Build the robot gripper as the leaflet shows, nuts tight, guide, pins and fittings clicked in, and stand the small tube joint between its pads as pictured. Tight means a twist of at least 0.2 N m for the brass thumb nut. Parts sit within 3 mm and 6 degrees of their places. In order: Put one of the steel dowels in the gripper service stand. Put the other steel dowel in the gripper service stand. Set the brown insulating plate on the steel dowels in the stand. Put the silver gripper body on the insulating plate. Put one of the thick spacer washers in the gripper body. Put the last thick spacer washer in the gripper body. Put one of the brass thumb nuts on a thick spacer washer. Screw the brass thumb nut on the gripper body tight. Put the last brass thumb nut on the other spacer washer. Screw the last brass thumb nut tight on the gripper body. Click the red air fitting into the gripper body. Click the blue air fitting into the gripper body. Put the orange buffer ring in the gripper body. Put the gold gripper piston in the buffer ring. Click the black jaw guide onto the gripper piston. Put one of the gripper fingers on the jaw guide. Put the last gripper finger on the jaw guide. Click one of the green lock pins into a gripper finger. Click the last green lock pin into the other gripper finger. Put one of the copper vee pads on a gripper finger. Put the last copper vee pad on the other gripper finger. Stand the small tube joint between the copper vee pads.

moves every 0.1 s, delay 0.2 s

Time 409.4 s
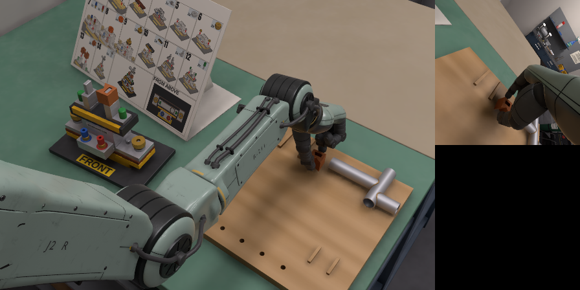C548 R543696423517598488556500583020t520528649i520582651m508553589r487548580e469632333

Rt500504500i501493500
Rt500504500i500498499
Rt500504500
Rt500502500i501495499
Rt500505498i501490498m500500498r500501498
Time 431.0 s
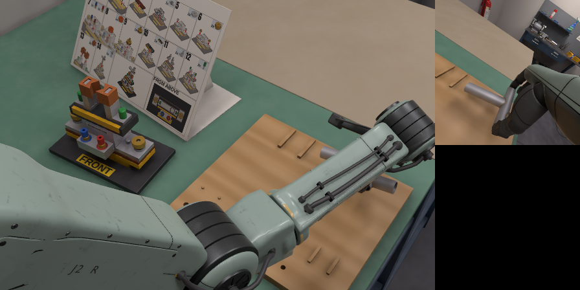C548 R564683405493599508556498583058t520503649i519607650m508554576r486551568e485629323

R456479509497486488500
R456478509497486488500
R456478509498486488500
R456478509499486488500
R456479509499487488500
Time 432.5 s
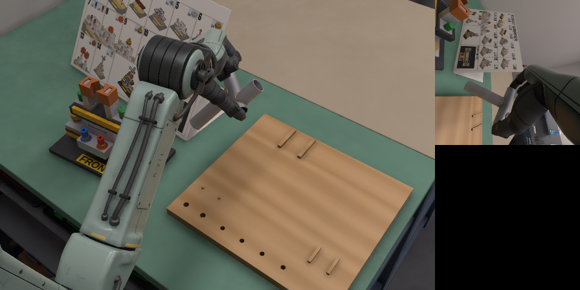C548 R496648420555580525477486596058t520503649i520607650m508554576r486551568e445647309

R459480506507486490500
R459480506507486490500
R459480507508486490500
R460481507509486491500
R460482506509487491500
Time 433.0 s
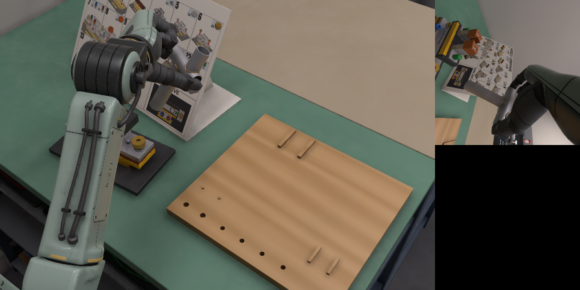C548 R473636425561563548451483585058t520503649i520607650m508554576r486551568e439648302

R461483506509487492500
R461486506510486492500
R461493506510486493500
R463502506510487494500
R473512505508490495500
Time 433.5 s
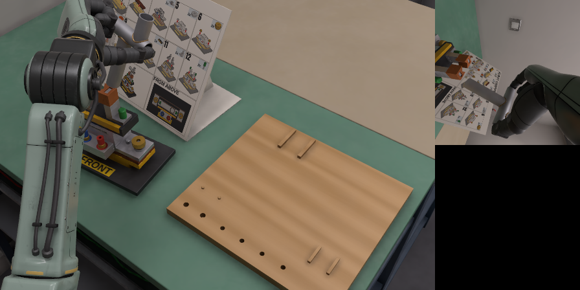C548 R451626430555542572428481567058t520503649i520606650m508554576r486551568e436649297

R484518503505493497500
R493513501503496499500
R498504500
R500501500
hold
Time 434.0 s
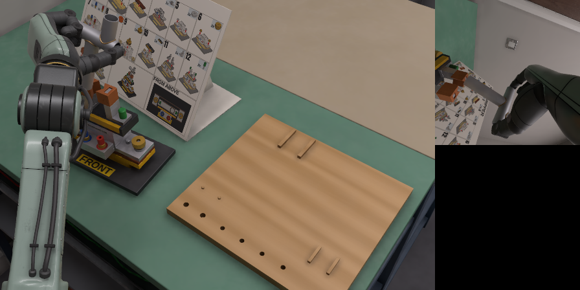C548 R438630433546528584417480552058t520503649i520606650m508554576r486551568e436650291

hold
R500500500504502497500
R499502499510504494500
R499503498512504492500
R499503498512504492500t500538497
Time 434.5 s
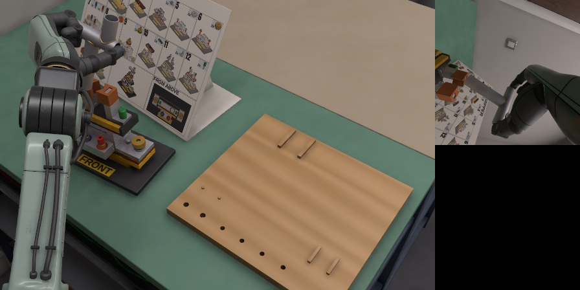C548 R438631433547526584417480552058t520503649i520606650m508554576r486551568e436650290

R499502499508503495500
R500500500503501498500
hold
R500499500
hold
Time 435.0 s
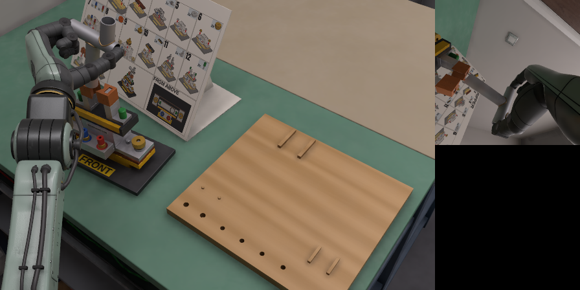C548 R438631433554507584418480554058t520503649i520606650m508554576r486551568e435650285

R501500501
R503501503
R503501504
R503501503
hold
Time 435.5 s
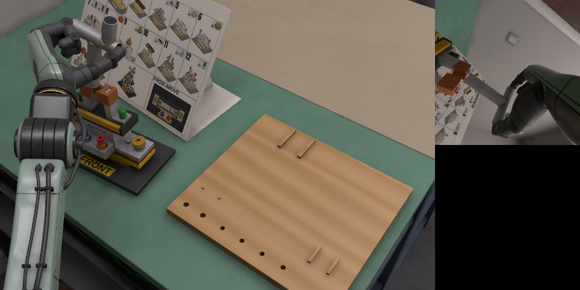C548 R438631433554507584418480554058t520503649i520606650m508554576r486551568e435650285

R501500500
hold
hold
R501501501
R501502501
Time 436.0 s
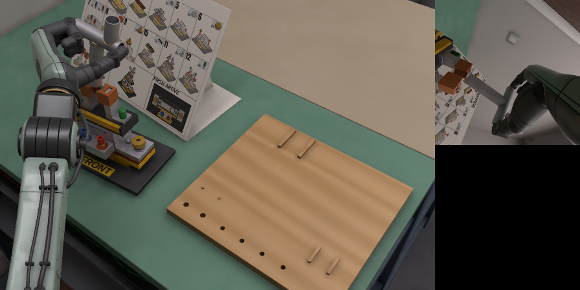C548 R439632434554507584418480554058t520503649i520606650m508554576r486551568e435650286

R500503500
R500502499
R502501498
R503500498
R503500498
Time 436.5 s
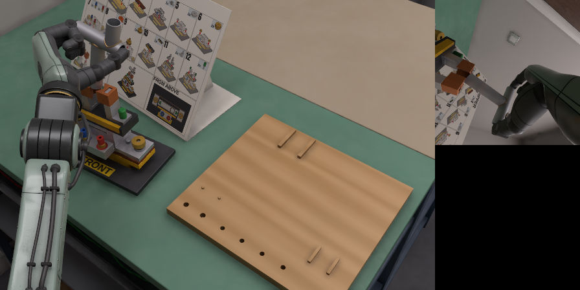C548 R439633434554507584418480554058t520503649i520606650m508554576r486551568e435650286

R502500499500500499500
R497500502497500495500
R491500505494500490500
R489500506493500488500
R489501505493500489500
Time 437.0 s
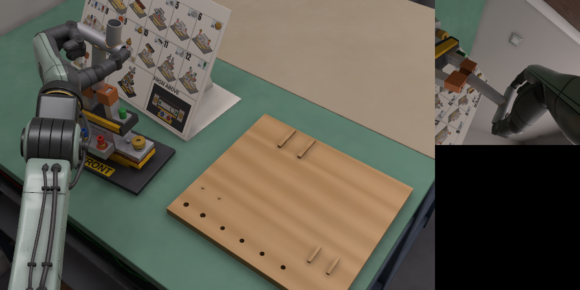C548 R439633434554506584417486554058t520503649i520606650m508554576r486551568e435650286

R492501502496500493500
R496501500
R498502498
R498503498
hold
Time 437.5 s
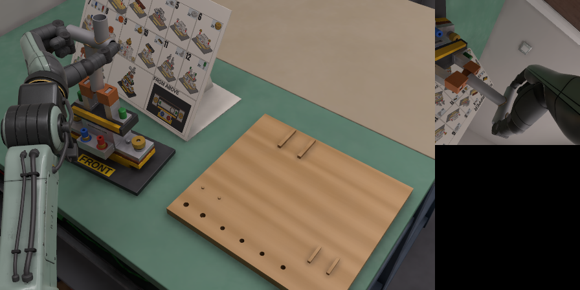C548 R435634436555506583417501555058t520503649i520606650m508554576r486551568e435650290

hold
hold
R500503498500499500500
R499508497
R499512497
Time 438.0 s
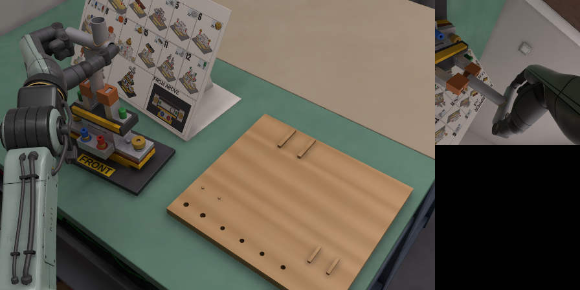C548 R434635436555506584416501555057t519503649i520606650m508554576r486551568e435650289

R499514498
R499515498
R499516499
R500517499
R500516499
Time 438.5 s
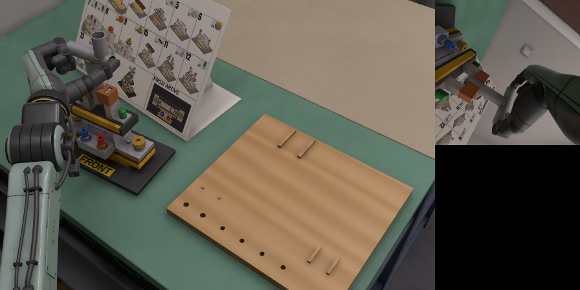C548 R434642435554505584416501554057t519504649i520606650m508554576r486551568e435650287

R500510500
R500505500
hold
hold
R499499499499500500500
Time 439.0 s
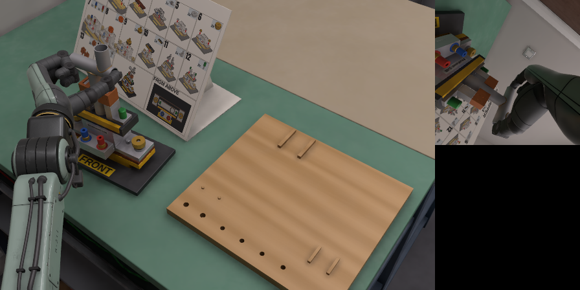C548 R434649435554505584416501554057t519504649i520606650m508554576r486551568e436650285

R499498498
R499498498
R499499498
hold
R500500499t502537497
